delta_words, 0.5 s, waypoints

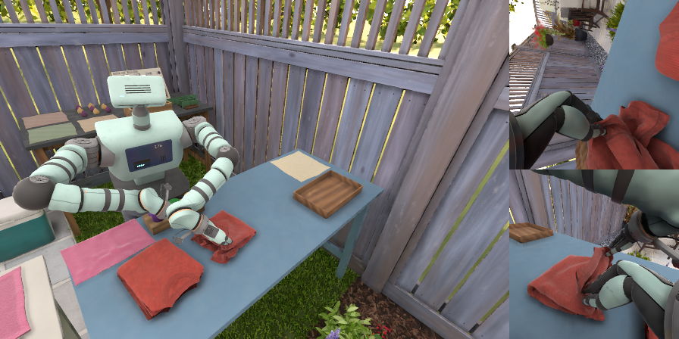R -202 694 716, 37 77 52, 80 2 -60, 0, tips 12 31 105, 18 41 105, 7 43 106. L -71 694 622, 35 80 49, -85 5 52, 0, tips 14 -30 105, 18 -43 106, 6 -43 106. Base. Camera 775, 2 53 85, 100 -4 0

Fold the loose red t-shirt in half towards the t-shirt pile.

R left 11 down 25 near 15 tipaway 9 ccw 1 tipright 7t504530485i498481491m497489494 L left 10 down 24 near 16 tipaway 9 cw 1 tipright 6 open 1t503469485i498521489m497509494 B500500500
